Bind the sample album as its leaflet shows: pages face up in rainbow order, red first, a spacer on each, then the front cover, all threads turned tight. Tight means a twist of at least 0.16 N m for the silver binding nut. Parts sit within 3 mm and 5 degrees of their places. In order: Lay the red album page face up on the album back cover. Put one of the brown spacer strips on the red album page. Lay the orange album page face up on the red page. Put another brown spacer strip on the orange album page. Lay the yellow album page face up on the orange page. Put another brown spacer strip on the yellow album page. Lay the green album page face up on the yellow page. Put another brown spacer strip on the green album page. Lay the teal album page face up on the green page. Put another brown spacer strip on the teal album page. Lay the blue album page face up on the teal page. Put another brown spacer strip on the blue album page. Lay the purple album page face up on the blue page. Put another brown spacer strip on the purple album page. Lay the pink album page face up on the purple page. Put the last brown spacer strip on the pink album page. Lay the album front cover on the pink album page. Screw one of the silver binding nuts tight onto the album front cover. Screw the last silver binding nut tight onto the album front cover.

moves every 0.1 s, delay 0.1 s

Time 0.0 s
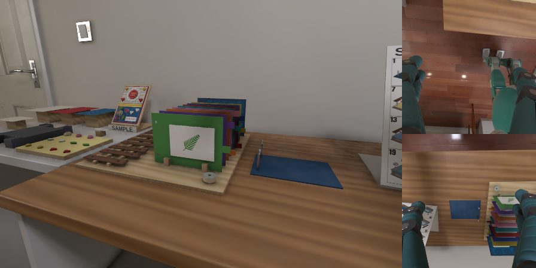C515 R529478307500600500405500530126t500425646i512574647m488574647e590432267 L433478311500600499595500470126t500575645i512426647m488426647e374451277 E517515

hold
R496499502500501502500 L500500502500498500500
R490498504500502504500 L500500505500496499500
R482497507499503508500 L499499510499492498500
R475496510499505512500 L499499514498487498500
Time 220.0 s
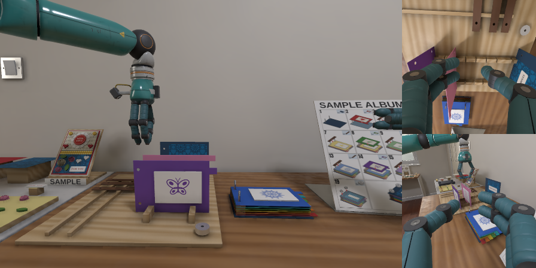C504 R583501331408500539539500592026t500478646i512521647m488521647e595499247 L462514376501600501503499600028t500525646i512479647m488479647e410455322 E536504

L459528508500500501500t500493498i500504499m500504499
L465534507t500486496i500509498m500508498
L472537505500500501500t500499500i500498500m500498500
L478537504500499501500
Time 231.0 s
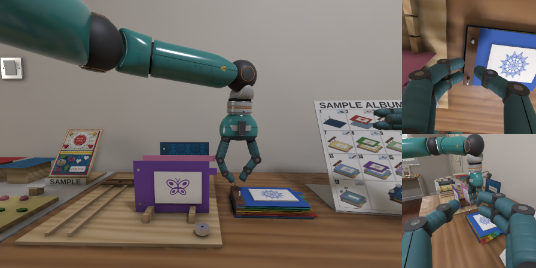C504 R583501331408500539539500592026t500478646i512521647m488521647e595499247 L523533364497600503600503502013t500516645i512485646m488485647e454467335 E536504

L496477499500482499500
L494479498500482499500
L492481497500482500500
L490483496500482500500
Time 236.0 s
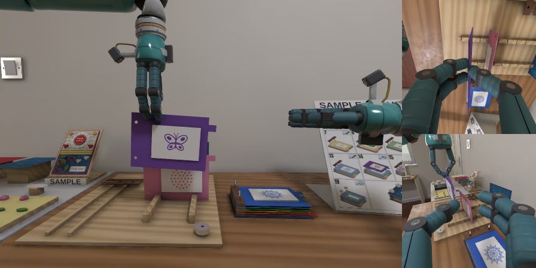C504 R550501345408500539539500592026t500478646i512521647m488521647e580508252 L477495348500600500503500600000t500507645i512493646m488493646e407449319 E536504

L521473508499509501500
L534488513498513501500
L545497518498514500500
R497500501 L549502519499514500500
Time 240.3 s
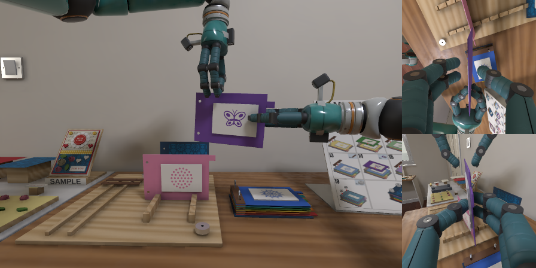C504 R531500353408500539539500592000t500493646i512509647m488510647e570506257 L509485361499600496538504592031t500525646i512476646m488477647e444447331 E536504

Lt500527500i500472500m500473500
Lt500526500i500473500m500473500
Lt500520500i500481500m500480500
Lt500512500i500487499m500485499
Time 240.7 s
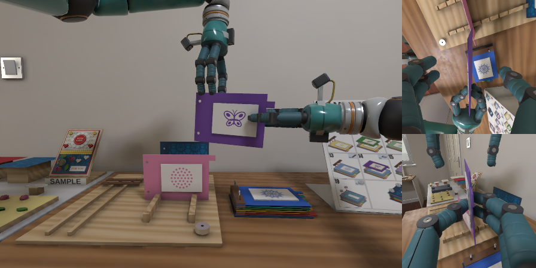C504 R531500353408500539539500592000t500493646i512509647m488510647e570506257 L509485361499600496538504592099t500558646i512441647m488443648e444447331 E536504

Lt500509499
hold
Lt500502499i500499500
hold
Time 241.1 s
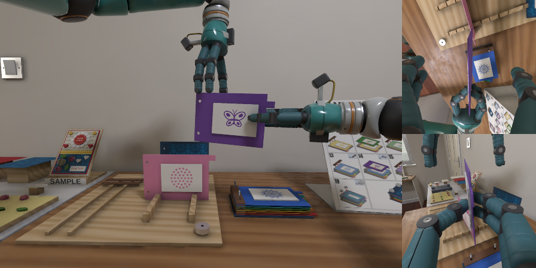C504 R531500353408500539539500592000t500493646i512509647m488510647e570506257 L509485361499600496538504592126t500573646i512429646m488429647e444447331 E536504

L500496500
L500490500
L500487500
L500488500501501500500
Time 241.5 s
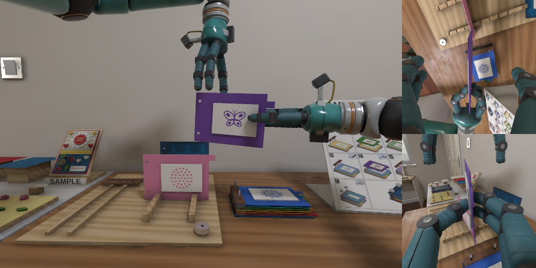C504 R531500353408500539539500592000t500493646i512509647m488510647e570506257 L509483361499600496538504592126t500572645i512428646m488429647e445446331 E536504

R500500501494500503500 L500491501501502500500
R500500501483500507500 L500495501501503499500
R500500500471500512500 L499499501502503499500
R500500500462500516500 L499500501502503499500
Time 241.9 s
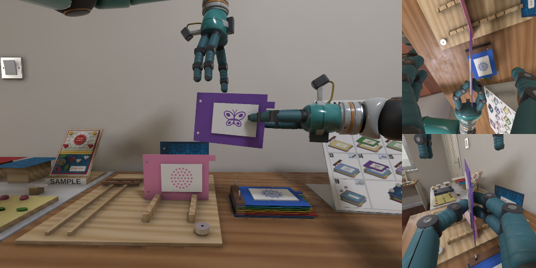C504 R531500353408500539538519590000t500493646i512509647m488510647e570505257 L509479361499600498541502591126t500572645i512428646m488429647e445445331 E536504

R500500500457500519500 L500502501502503499500
R500499500455500520500 L499506501
R500500500455499520500 L499511502500501500500
R500500500455499519500 L500515502
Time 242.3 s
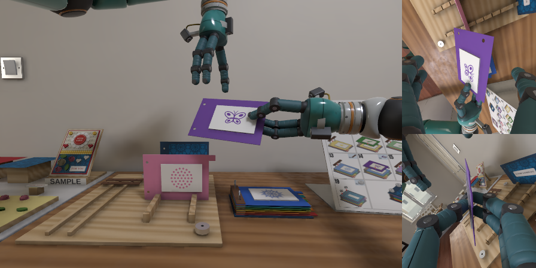C504 R531500353408500539527572564000t500493646i512509647m488510647e570505257 L509481362500600500544500590126t500572645i512428646m488429647e444446331 E536504

R500500500458500517500e504498499 L500518501e495503501
R500500500466500514500 L499518501
R500500500477500510500 L500516501
R500500500490500505500 L500515502
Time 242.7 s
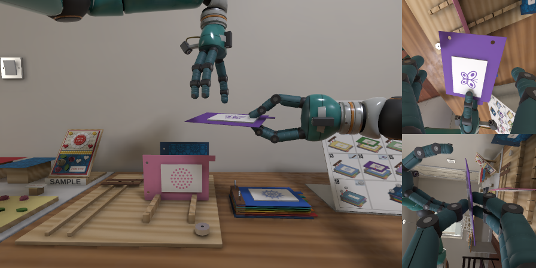C504 R531501353408500538502600505000t500493646i512509647m488510647e571504257 L509489362500600500545500589126t500572645i512428646m488429647e442448331 E536504

L499510501
hold
L500501500
hold
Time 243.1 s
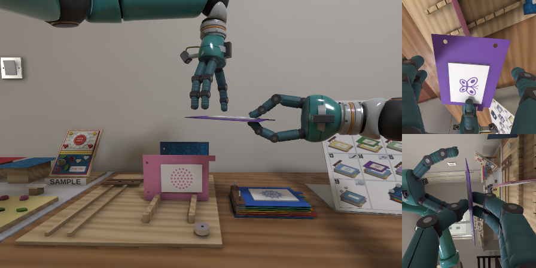C504 R531500353408500539500600500000t500493646i512509647m488510647e571505257 L508493362500600500545500589126t500572645i512428646m488429647e441449332 E536504

hold
L500502500502500501500
L500505500503501502500
L500510500505501502500
L501514499505501502500
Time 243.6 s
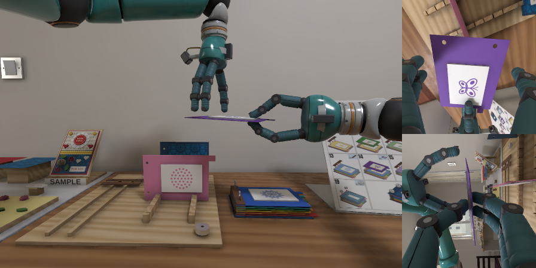C504 R531501353408500539500600500000t500493646i512509647m488510647e571505257 L508494363499600502545499589126t500572645i512428646m488429647e441450332 E536504

L500513500503501502500
Rt500512494i500489495m500489495 L500510500
L500506500
hold
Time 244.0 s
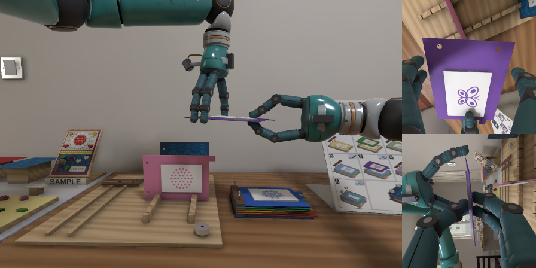C504 R531501353408500539500600500000t500493646i512509647m488510647e571505257 L508499363496600507547496588126t500572645i512428646m488429647e441451332 E536504

hold
hold
Lt500491500i500509500m500508500
Lt500488500i500512500m500511500
Lt500491500i500507500m500507500
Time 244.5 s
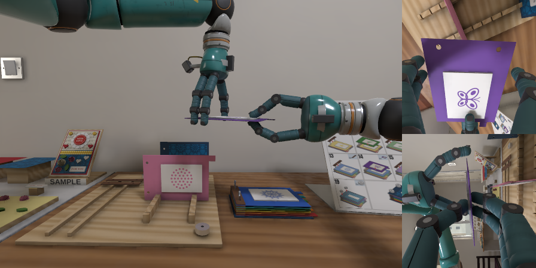C504 R531501353408500539500600500000t500493646i512509646m488510646e571505257 L508500363496600507547496588116t500567646i512434647m488434647e440451332 E536504

Lt500494502i500504501m500503501
Lt500482504i500513504m500512504
Lt500470503i500523504m500522504
Lt500470502i500523503m500523503
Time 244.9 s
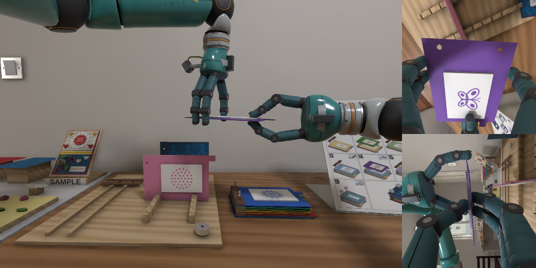C504 R531501353408500539500600500000t500493646i512509646m488509646e571505257 L508500363496600507547496588111t500564646i512436647m488436647e440451332 E536504

Lt500469501i500525502m500524502
hold
Lt500468500i500524502
Li500523502
Rt500506497i500495498m500495498
Rt500499500i500499500m500499500
Rt500499500i500501500m500502500
Rt500498500i500503500m500503500
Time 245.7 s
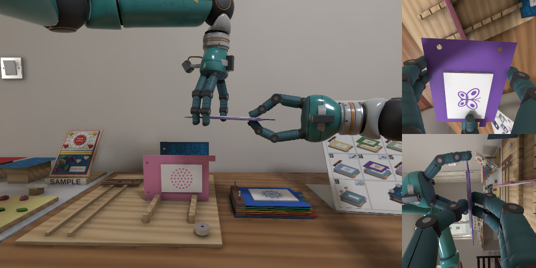C504 R531501353408500539500600500001t500491646i512509647m488510647e571505257 L508500363496600507547496588109t500563646i512437647m488437648e440451332 E536504

Rt500497500i500504500m500504500
Rt500490500i500508500m500508500
Rt500488500i500511500m500509500
Ri500507500
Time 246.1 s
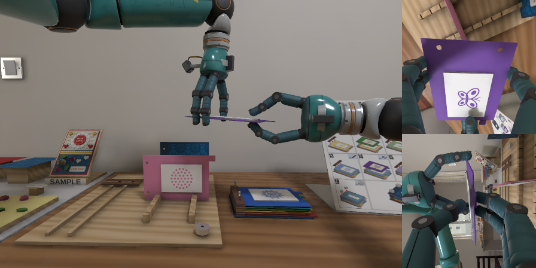C504 R531501353408500539500600500014t500484646i512515647m488516647e571505257 L508500363496600507547496588109t500563646i512437647m488437648e440451332 E536504

hold
Rm500501500
R503500498 L499500501
R509500496 L496500502
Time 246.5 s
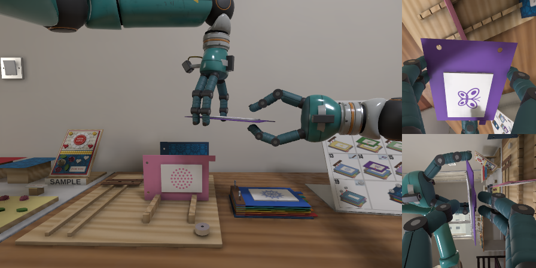C504 R531500353408500539500600500026t500478646i512521647m488521647e571505257 L508500363496600507547496588109t500563646i512437647m488437648e440451332 E536504

R518500493501500499500 L492500503
R526500489503500499500 L487500505
R527500488507500497500 L489493509500498500500
R523501490512500495500 L498480514500495499500
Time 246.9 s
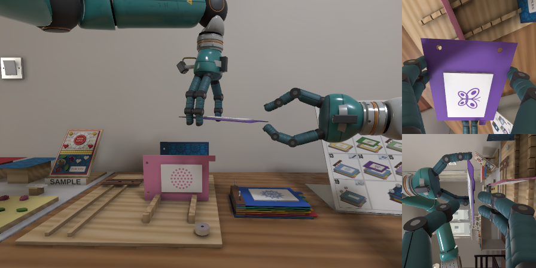C504 R542501349408500539502600506026t500478646i512521647m488521647e577507254 L504499365496600507546496589109t500563646i512437647m488437648e437451332 E536504

R518500492516500493500 L507483517499492499500
R517500493517500493500 L512502520498490499500
R517500494516500493500 L519521517498489499500
R517501494516500493500 L526535508499489499500
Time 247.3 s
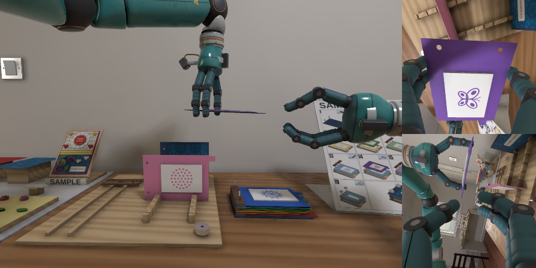C504 R548501346408500539511596527026t500478646i512521647m488521647e580508252 L508497372497600504535497594108t500563646i512437647m488437648e444451332 E536504

R516500493516500493500 L531542498499490499500
R516500493516500493500 L532543492499491499500
R517500493516500493500 L531542488500491499500
R517500493517500493500 L531543486499491499500
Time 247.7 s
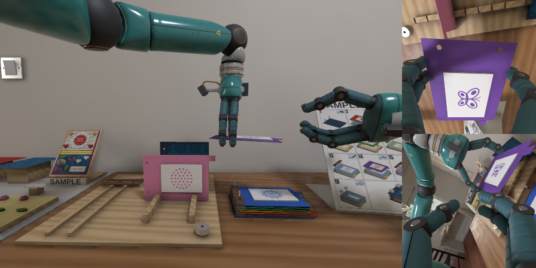C504 R556501343408500539521584549026t500478646i512521647m488521647e583508251 L521515371498600502520498598108t500563646i512437647m488437648e454459334 E536504

R516500493517500493500 L531542486499491498500
R517500493516500493500 L530539487499491498500
R517500493516499493500 L523533489499493499500e520514498
R516500493516499493500 L513524494499496499500
